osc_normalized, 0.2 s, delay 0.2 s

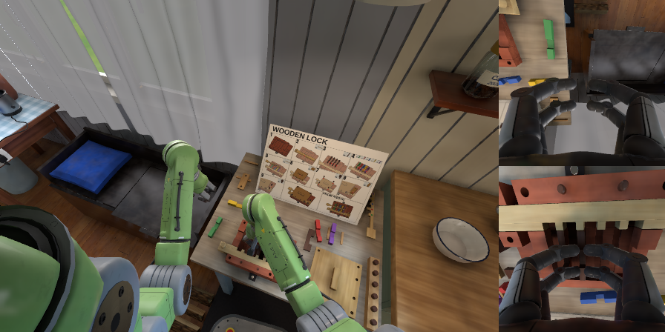R 403 48 848, -1 -7 -100, 13 99 -7, 5, tips 18 -10 130, 18 10 130, -18 11 130, -18 -10 131. L 487 299 961, 17 4 -98, 11 99 6, 15, tips 18 15 131, 18 -15 131, -18 -16 131, -18 15 131. Base. Camera 107 20 1661, 61 15 -78, 24 -97 0

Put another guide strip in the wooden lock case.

[0.000, 0.000, 0.000, 0.000, 0.000, 0.000, 0.86, 0.000, -0.016, 0.001, 0.000, 0.016, 0.001, 0.000, 0.016, 0.002, 0.000, -0.016, 0.002, 0.000, 0.000, 0.000, 0.000, 0.000, 0.000, 0.77, 0.000, 0.000, 0.000, 0.000, 0.000, 0.000, 0.000, 0.000, 0.000, 0.000, 0.000, 0.000, 0.000, 0.000, 0.000]
